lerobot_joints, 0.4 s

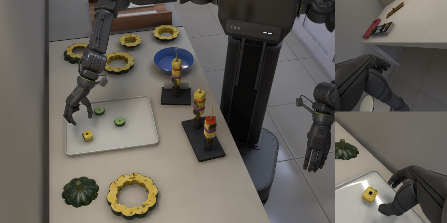R joints 81 75 -102 86 56 -38 79, 563 -491 871, 19 22 -96, 76 -65 0, 45, tips 13 10 104, 19 68 105, 5 68 105, -8 34 56, -18 33 50. L joints 52 66 -65 119 42 -66 57, 502 259 886, 0 0 -100, -100 0 0, 81, tips 13 10 103, 18 -89 104, 3 -90 105, -11 -90 102, -24 -88 86. Torso joints 704. Base. Camera 1397 91 1850, -68 -22 -70, -31 95 0
{"right_j1.pos": 81.0, "right_j2.pos": 75.3, "right_j3.pos": -102.1, "right_j4.pos": 86.3, "right_j5.pos": 55.9, "right_j6.pos": -37.8, "right_j7.pos": 78.6, "right_grip.pos": 56, "right_thumb_x.pos": 12.8, "right_thumb_y.pos": 10.1, "right_thumb_z.pos": 104.4, "right_index_x.pos": 19.4, "right_index_y.pos": 67.8, "right_index_z.pos": 105.1, "right_middle_x.pos": 5.3, "right_middle_y.pos": 68.3, "right_middle_z.pos": 104.8, "right_ring_x.pos": -8.0, "right_ring_y.pos": 33.9, "right_ring_z.pos": 55.6, "right_little_x.pos": -17.6, "right_little_y.pos": 32.7, "right_little_z.pos": 50.2, "left_j1.pos": 51.7, "left_j2.pos": 65.5, "left_j3.pos": -64.6, "left_j4.pos": 119.1, "left_j5.pos": 41.6, "left_j6.pos": -66.2, "left_j7.pos": 57.4, "left_grip.pos": 100, "left_thumb_x.pos": 12.7, "left_thumb_y.pos": 10.4, "left_thumb_z.pos": 103.3, "left_index_x.pos": 17.7, "left_index_y.pos": -89.0, "left_index_z.pos": 104.3, "left_middle_x.pos": 3.4, "left_middle_y.pos": -89.5, "left_middle_z.pos": 105.2, "left_ring_x.pos": -10.5, "left_ring_y.pos": -90.1, "left_ring_z.pos": 102.1, "left_little_x.pos": -23.6, "left_little_y.pos": -87.9, "left_little_z.pos": 85.7, "t1.pos": 704.5, "forward.pos": 0.0, "left.pos": 0.0, "turn_left.pos": 0.0}

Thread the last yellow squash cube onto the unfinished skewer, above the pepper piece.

{"right_j1.pos": 79.1, "right_j2.pos": 71.5, "right_j3.pos": -102.1, "right_j4.pos": 84.3, "right_j5.pos": 52.3, "right_j6.pos": -38.2, "right_j7.pos": 84.4, "right_grip.pos": 56, "right_thumb_x.pos": 12.8, "right_thumb_y.pos": 10.2, "right_thumb_z.pos": 104.4, "right_index_x.pos": 19.4, "right_index_y.pos": 67.7, "right_index_z.pos": 105.1, "right_middle_x.pos": 5.3, "right_middle_y.pos": 68.2, "right_middle_z.pos": 104.8, "right_ring_x.pos": -8.0, "right_ring_y.pos": 33.9, "right_ring_z.pos": 55.6, "right_little_x.pos": -17.4, "right_little_y.pos": 32.7, "right_little_z.pos": 50.3, "left_j1.pos": 51.7, "left_j2.pos": 65.5, "left_j3.pos": -64.6, "left_j4.pos": 119.0, "left_j5.pos": 41.6, "left_j6.pos": -66.2, "left_j7.pos": 57.3, "left_grip.pos": 100, "left_thumb_x.pos": 12.7, "left_thumb_y.pos": 10.4, "left_thumb_z.pos": 103.3, "left_index_x.pos": 17.7, "left_index_y.pos": -89.0, "left_index_z.pos": 104.3, "left_middle_x.pos": 3.4, "left_middle_y.pos": -89.5, "left_middle_z.pos": 105.2, "left_ring_x.pos": -10.5, "left_ring_y.pos": -90.1, "left_ring_z.pos": 102.1, "left_little_x.pos": -23.6, "left_little_y.pos": -87.9, "left_little_z.pos": 85.7, "t1.pos": 704.4, "forward.pos": 0.0, "left.pos": 0.1, "turn_left.pos": 0.0}
